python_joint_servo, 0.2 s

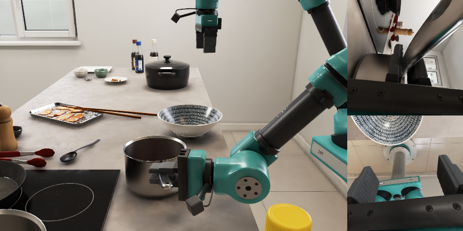R joints -19 26 82 -19 79 24, 619 -198 298, 0 0 -100, 0 -100 0, 94. L joints 5 46 98 -30 -48 81, 836 267 100, 94 -33 -5, 1 -14 99, 12. Camera 894 869 445, -15 -93 -34, -99 16 0
right.servo_j([-0.339, 0.447, 1.439, -0.335, 1.387, 0.423])
right.gripper.move(0.094)
left.servo_j([0.079, 0.803, 1.705, -0.519, -0.833, 1.408])
left.gripper.move(0.012)

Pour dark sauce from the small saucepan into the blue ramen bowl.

left.servo_j([0.063, 0.772, 1.700, -0.534, -0.797, 1.439])
left.gripper.move(0.000)
